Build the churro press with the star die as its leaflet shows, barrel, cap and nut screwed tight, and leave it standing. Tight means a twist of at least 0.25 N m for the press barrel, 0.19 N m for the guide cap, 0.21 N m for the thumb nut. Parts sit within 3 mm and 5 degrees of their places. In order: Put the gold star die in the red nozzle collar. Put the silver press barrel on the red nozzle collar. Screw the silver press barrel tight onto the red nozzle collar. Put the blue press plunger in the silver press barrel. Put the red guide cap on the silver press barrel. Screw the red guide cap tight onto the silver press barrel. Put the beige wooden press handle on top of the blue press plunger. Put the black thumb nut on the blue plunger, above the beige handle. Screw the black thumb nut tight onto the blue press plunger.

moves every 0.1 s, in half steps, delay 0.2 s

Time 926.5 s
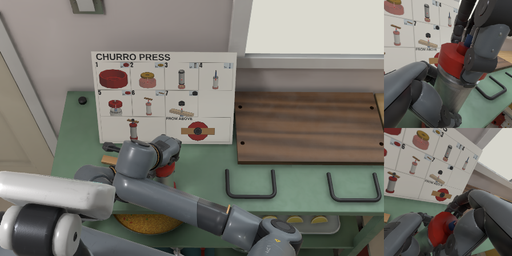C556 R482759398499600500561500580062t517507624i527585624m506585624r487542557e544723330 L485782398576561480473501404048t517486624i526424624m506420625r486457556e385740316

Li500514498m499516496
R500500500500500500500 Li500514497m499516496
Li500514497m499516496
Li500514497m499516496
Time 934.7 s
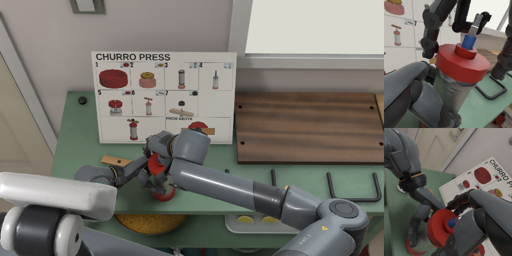C556 R483760398501600499422501562080t516498624i528594625m506595625r487540566e572692331 L484782398576562480474501404047t516486623i526424624m506420625r486457556e385740315

R498496500498420502500 Li501511498m498514497
R496496499498416502500 Li501511498m498514497
R496496499498410502500 Li501511498m498514497
R496496499498404502500 Lt502476496i501511498m498514497
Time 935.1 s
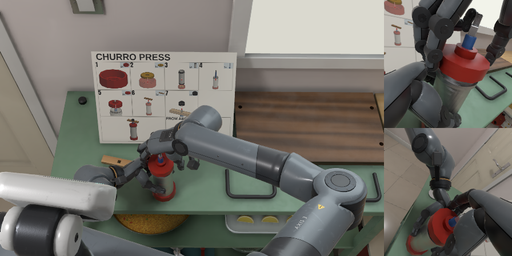C556 R483760398501600500400501506080t517498624i528594625m506595625r487541566e566685340 L484782398576562480473501404047t516486623i526424624m506420625r486457556e385740315

R496496499500400502500 Li501510498m498514497
R496498499500398500500 Li501510498m498514497
R496498499500400500500e408494547 Li501510498m498514497
R498498500498414500500 Li501510499m498514497
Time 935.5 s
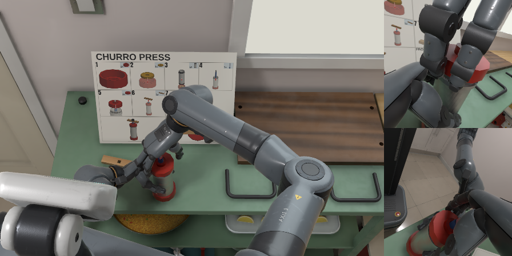C556 R483760398500600500422500438080t517498624i528594625m506595625r487541566e551689349 L484782398576562480473501404047t516486623i526424624m506420625r486457556e385740315

R498498500498436500500 Li501511499m498514497
R498500498500464500500 Li501511498m498514496
R500498498502486500500 Li501511498m498514497
Li501510498m498514497
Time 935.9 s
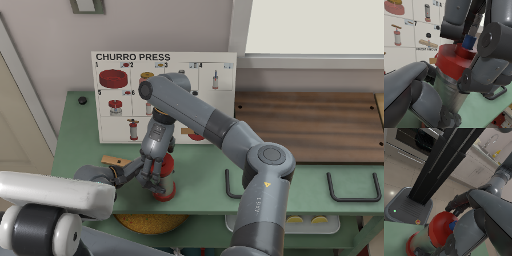C556 R482759398500600499459499409080t517498624i528594625m506595625r487541566e538688354 L484782398576561480473501404047t516486623i526424625m506420625r486457556e385739315

Lt503477496i501510498m498513497
Rt500502500i500498500m500498500 Li501510498m498513497
Rt500508500i499493500m500492500 Li501510498m498513497
R498500500500502500500t500509500m500493500 Lt503476496i501510498m498514497
R498500500500504500500t500505500i500498500m500497500 Lt502475495i501511498m498514497
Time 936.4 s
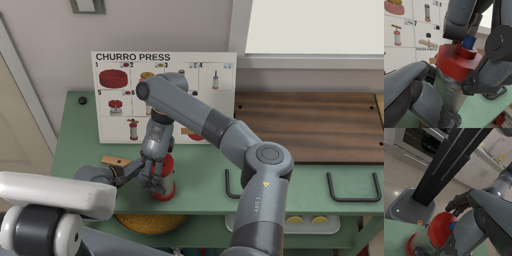C556 R483759398500600500460500408078t517499624i528593625m506594625r487541566e538687354 L484782398576562480473501404047t517486623i526424624m506420625r486457556e385739316

R500500500500508500500t501500500i500499500m500499500 Lt503474495i501511498m498515497
R500500500500522500500t500499500i500496500m500495500 Li501511498m498515497
R500500500500538500500 Li501511498m498515497
R502502500500562500500i500496500m500499500e557500478 Li501511498m498515496
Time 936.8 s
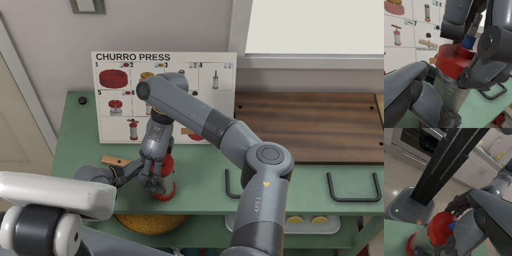C556 R482759398500600500456500410068t517505624i527589625m506589625r487541566e540688354 L484782398576562480473501404047t517486623i526424624m506420625r486457556e385739316

R502502502500586500500t500508500i500499500m500498500 Li501511498m498515496
R502500502500598500500t501516500i500495500m500494499r500500497e588494455 Lt502475495i501511498m498515496
R502500502500600502500t501523499i499491500m500489499 Li501511498m498514496
R502502502502598502500t501520499i499490500r500500497 Li501511498m498514496
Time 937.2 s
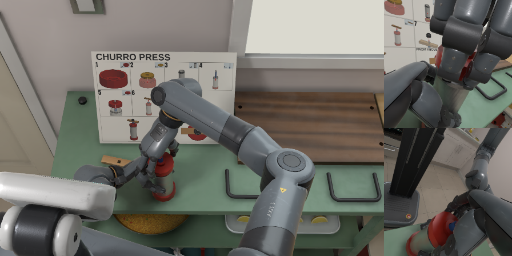C556 R482760398501600500417501445065t517506624i527586625m506587625r487541566e555687347 L484782398576562480473501404047t517485623i526424624m506420625r486457556e385740316

R502502502502594500500t501521498i499488499m500487498r500500497 Li501511499m498514497
R502502502500588500500t501520498r500500497 Li501511499m498515497
R502502502500582500500e537502464 Lt502476496i501512498m498515497
R502502502502578500500r500500497e527540457 Lt502477496i501512498m498516497
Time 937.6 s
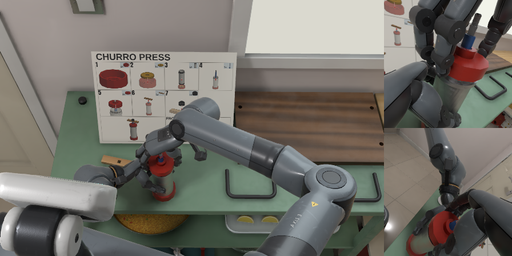C556 R482759398501600499401501513062t517508624i527586625m506587625r487541562e568684338 L484782398576562479473501404047t517485623i526423625m506419625r486457556e385740316

R502502502502582500500 Lt502478496i501512497m498515496
R504502501502588500500 Li501511498m498515496
R502502502502592500500i499489500r500501498 Lt502479496i501511498m498514496
R502504502502598500500 Lt502478496i501511498m498515497
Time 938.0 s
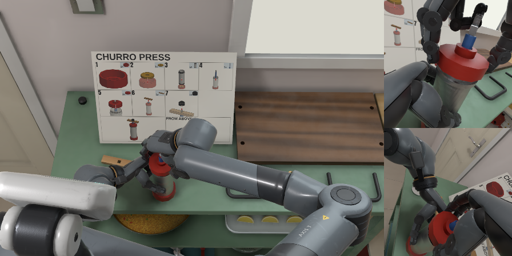C556 R482759398500600499426501568062t517507624i527586624m506586624r487541559e572695330 L485782398576561479473501404047t517485623i526424625m506419625r486457556e385740316

R502504502502600498500 Lt502477496i501512498m498515497
R504502501502602498500r500501499e437566508 Lt502476496i501512498m498515497
R504504501502602498500 Li501512498m498515497
R504504499501600496500e420542529 Li501512498m498515497
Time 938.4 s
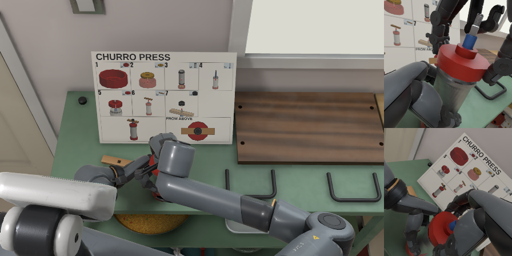C556 R482759398499600499490501599062t517507624i527585625m506586624r487542557e562712328 L485782398576562479473501404047t517485623i526424624m506420625r486457556e385740316

R502502500499584496500 Li501512498m498515496
R502502500499560496500 Lt502476495i501512498m498515496
R502502500500534498500e467510509 Lt502475495i501512498m498515496
R504502497 Li501512498m498515497
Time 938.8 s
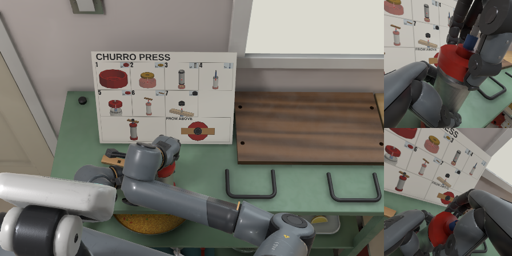C556 R482759399499600500554501584062t517507624i527585625m506586624r486542557e547720332 L485782398576561480473501404047t517485624i526424624m506420625r486457556e385740315

Li501512498m498515497
Li501512498m498515497
R500500500500500500500 Li501512498m498515496
Li501512498m498515496
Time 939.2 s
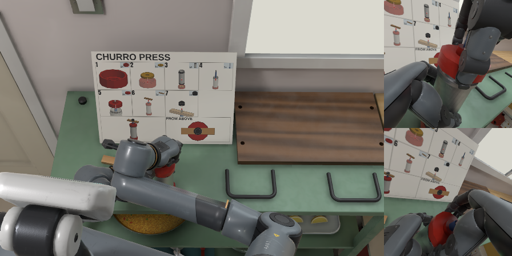C556 R483759398499600500562501578062t517506624i527585625m506585624r486542557e546720332 L485782398576561480473501404047t517485624i526424624m506420625r486457556e385740315

Li501512498m498515496
Li501512498m498515497
Ri499491499m500490498 Li501512498m498515497
Rt500510500i500496500m500495500 Li501511498m498515497
R502502500500496498500t500499500i500501500m500500501 Li501511498m498515497
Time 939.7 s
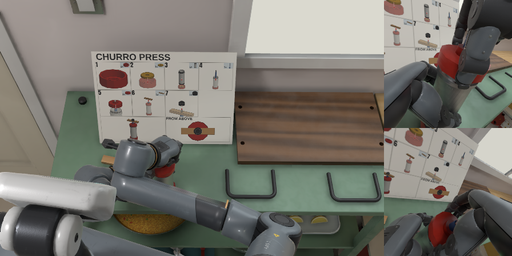C556 R482759398498600500562501578062t517506624i527585625m506586624r486542557e545720332 L485782398576561480473501404047t517485624i526424624m506420625r486457556e385740315

R502502500499484496500m500501500 Lt502476495i501511498m498515496
R502502500500466498500t500499500i500502500m500502500 Li501511498m498515496
R502502502500442500500t499499500i500502500m500503499 Li501511498m498515496
R502500502500418500500t499498500i500503500m500504500e578458483 Li501511498m498515497
R500500500500404500500t499493500i501508500m500507500r500499504 Li501511498m498515497
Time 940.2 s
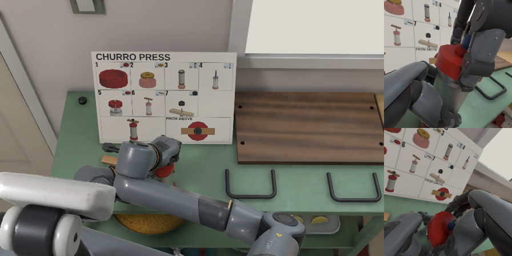C556 R482760398500600500548500588067t518503624i527587625m506587625r486542557e552717331 L484782398576561480473501404047t517485623i526424624m506420625r486457556e385740315

R500498500500398502500t499493500m500506500r500498506e578438481 Li501511499m498514497
R498498500500396502500t500497500r500498507 Li501511499m498514497
R498498500500398502500r500499505 Li501511499m498514497
R498498500500402502500r500500504 Lt502477496i501510498m498514497
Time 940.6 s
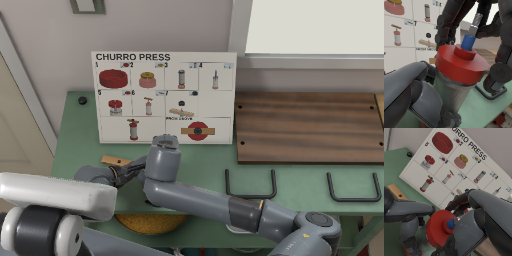C556 R483760399501600500479501598081t516497624i528594625m506594625r487541561e568705328 L484782398576562480473501404047t517485623i526424625m506420625r486457556e385740315

R498496500498406502500t500501500 Li501510498m498514497
R500496500498412502500 Lt502479496i501509498m498513497
R500496502500420502500r500500501 Li501509498m498513497
R500496502500424502500 Li501509498m498513497
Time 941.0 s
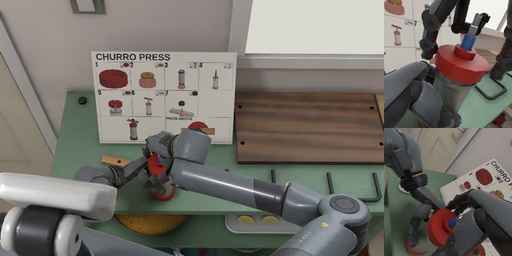C556 R483760398501600499420501560080t517498624i528595625m506595625r487540566e571687334 L484782398576562480474501404047t516486623i526425625m506420625r486457556e385740315

R498496500500422502500 Lt502477496i501510498m498513497
R496496499500416502500 Lt502475496i501511499m498514497
R494496499498410502500 Lt502474495i501511498m498515496
R494496499498404500500 Li501511498m498515497
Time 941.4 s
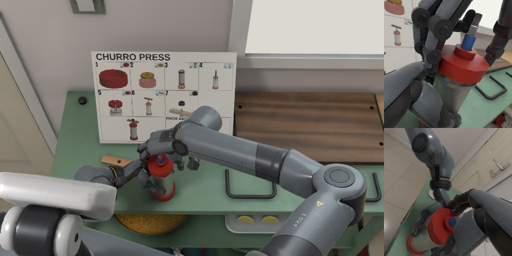C556 R483760398501600500400501506080t517498624i528595625m506595625r487540567e565683341 L484782398576562480474501404047t516486623i526425624m506420625r486457556e385740315

R496498499498400500500e417512550 Lt502475495i501511498m498514497
R498498498500398500500 Lt502476496i501510499m498514497
R498496500500404502500 Li501510499m498514497
R496498499498422500500e424494531 Lt502477496i501510498m498513497
